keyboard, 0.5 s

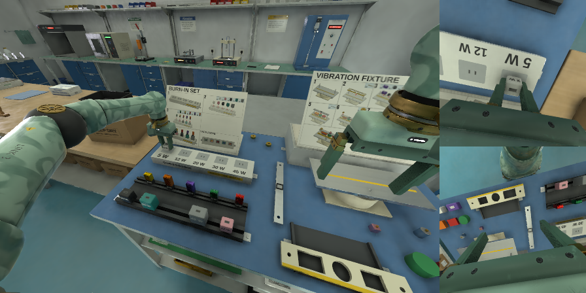R 257 217 172, 0 100 0, -96 0 28, 110. L -247 432 536, 0 100 1, -96 0 27, 29. Base. Camera 456, 0 63 78, 100 0 0

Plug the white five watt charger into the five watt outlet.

L> f7 s1 x29
